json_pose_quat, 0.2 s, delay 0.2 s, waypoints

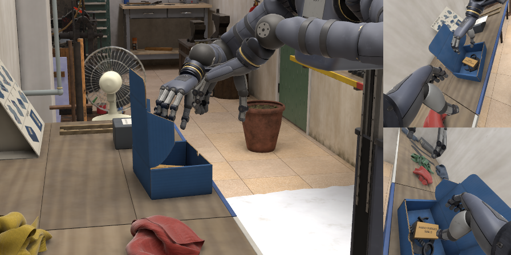R 476 -22 981, 25 21 -95, 61 72 32, 64, tips 15 7 124, 21 86 125, 4 86 125, -13 87 122, -27 88 110. L 419 203 1057, 6 -6 -100, -73 68 -9, 79, tips 15 0 124, 21 -94 125, 4 -94 126, -13 -95 122, -27 -94 107. Base. Camera 817 1547 1372, -23 -94 -24, -97 24 0
{"right": {"position": [0.476, -0.022, 0.981], "rotation": [0.082, 0.343, 0.925, 0.143], "gripper": 0.064, "thumb": [0.015, 0.007, 0.124], "index": [0.021, 0.086, 0.125], "middle": [0.004, 0.086, 0.125], "ring": [-0.013, 0.087, 0.122], "little": [-0.027, 0.088, 0.110]}, "left": {"position": [0.419, 0.203, 1.057], "rotation": [0.018, -0.398, 0.916, -0.040], "gripper": 0.079, "thumb": [0.015, 0.000, 0.124], "index": [0.021, -0.094, 0.125], "middle": [0.004, -0.094, 0.126], "ring": [-0.013, -0.095, 0.122], "little": [-0.027, -0.094, 0.107]}, "base": [0.000, 0.000, 0.000]}

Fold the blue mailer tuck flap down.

{"right": {"position": [0.471, -0.023, 1.011], "rotation": [0.125, 0.434, 0.865, 0.220], "thumb": [0.015, 0.008, 0.124], "little": [-0.027, 0.089, 0.110]}, "left": {"position": [0.419, 0.203, 1.056], "middle": [0.004, -0.094, 0.125], "little": [-0.028, -0.095, 0.107]}}
